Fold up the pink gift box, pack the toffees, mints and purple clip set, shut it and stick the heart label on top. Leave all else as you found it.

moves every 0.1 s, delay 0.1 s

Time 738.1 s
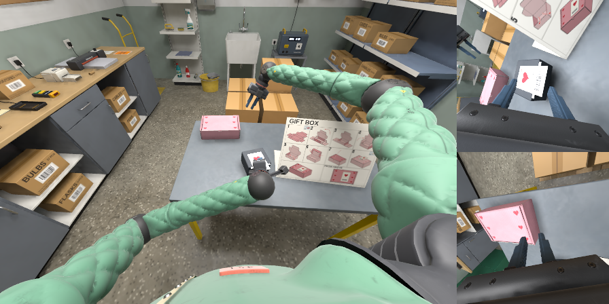C547 R528629461460590486591541500023e622562365 L534641358521559578516577438063e410661296 E487547

L506514516
L505517519
L504514518
L502507510
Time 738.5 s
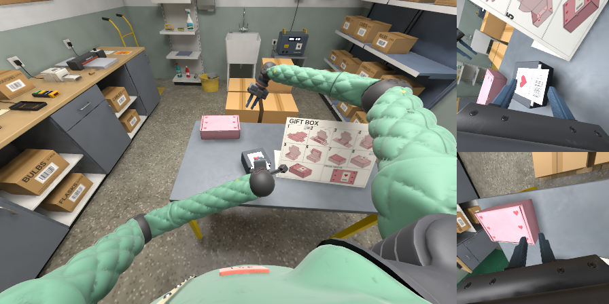C547 R528629461460590486591541500023e622562365 L536646364521559578516577438063e411661297 E487547

L500501502
hold
L499498498500500500483
R499498499 L499499499
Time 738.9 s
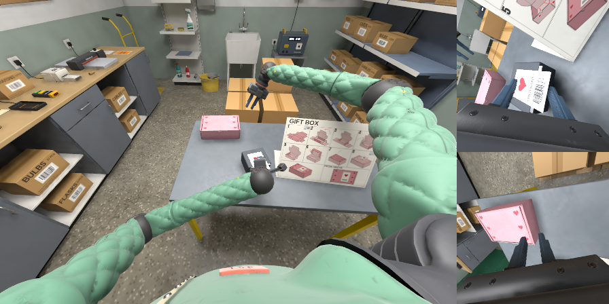C547 R528629461460590486591541500023e622562365 L537648367521559578516577438063e411661297 E487547

hold
hold
L499498501501499500480
L499497499
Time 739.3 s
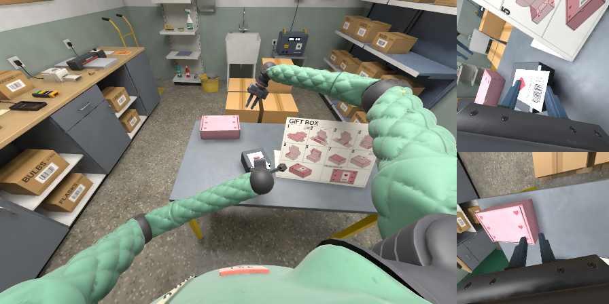C547 R528629461460590486591541500023e622562365 L537648367521559578516576437046e411661297 E487547

L500496497
hold
L500497497
hold
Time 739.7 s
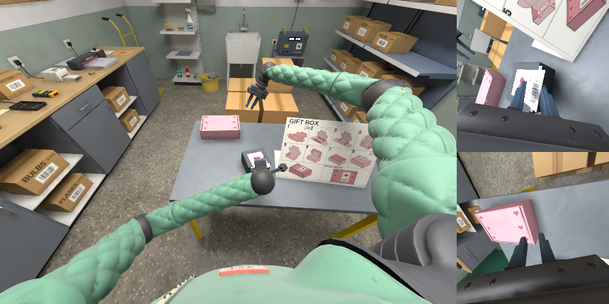C547 R528629461460590485591541500023e622562365 L537647366521559578517577438026e412661296 E487547

L500498498500500500489
hold
hold
hold
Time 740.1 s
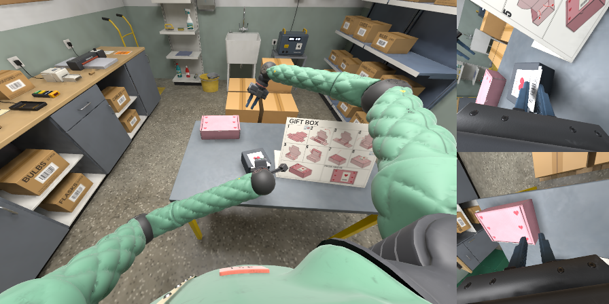C547 R528629461460590486591541500023e622562365 L537647366521559578517577438015e412661297 E487547

L499498499500500500485
hold
hold
hold
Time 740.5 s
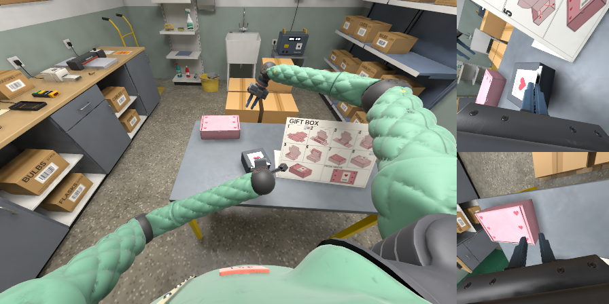C547 R528629461460590485591541500023e622562365 L537647366520559578517577438000e412661297 E487547

hold
hold
L499488501e500493508
L498478504e501490514
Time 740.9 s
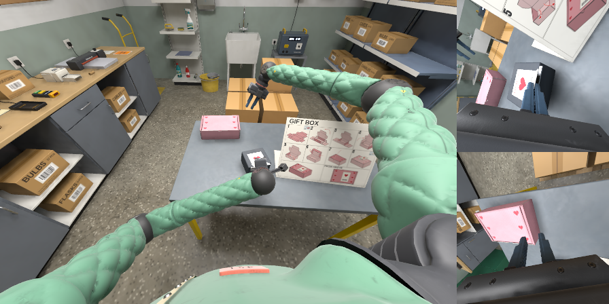C547 R528629461460590486591541500023e622562365 L537647366520559578516577438000e412661297 E487547

L498473506
L498473504
L498472503
L498473503
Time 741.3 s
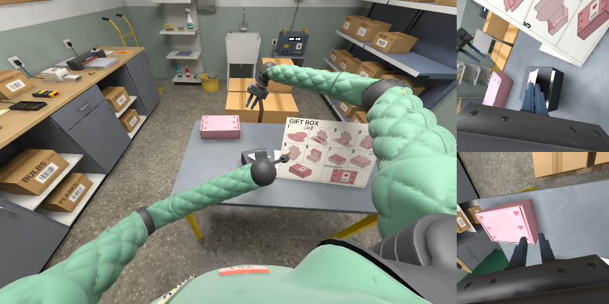C547 R528629461460590485591541500023e622562365 L536636369521559578517577438000e414657302 E487547

L496472506501501500500
L493474512
L485484524502502500500
L478494534503503500500
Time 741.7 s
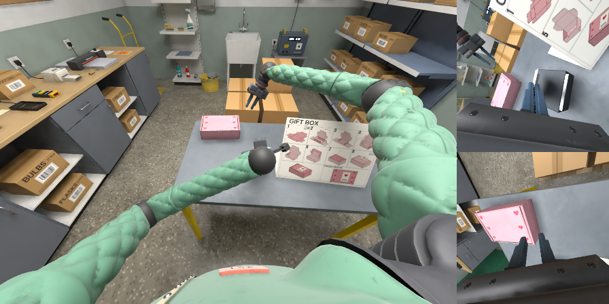C547 R528629461460590486591541500023e622562365 L534625374522558578516577438000e414653308 E487547

L474498539503504500500
L475498539503504500500
L475498541503504500500
L476498539503504501500
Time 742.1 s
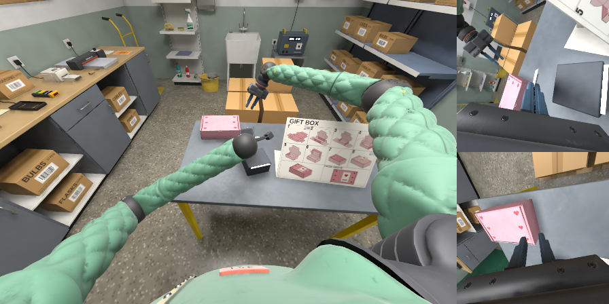C547 R528629461460590485591541500023e622562365 L524625391526555579512580441000e403648310 E487547

L476498539504504501500
L475498540504503500500
L474498540503503500500e479483506
L475498540503504500500
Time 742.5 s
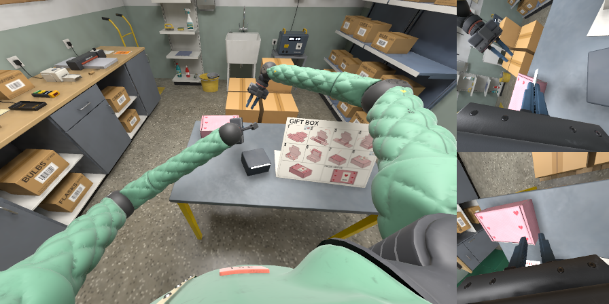C547 R528629461460590486591541500023e623562365 L513625409530551580508583444000e393642311 E487547

L475498540504504500500
L475499540504504500500
L475497540504503501500
L474498540503503501500
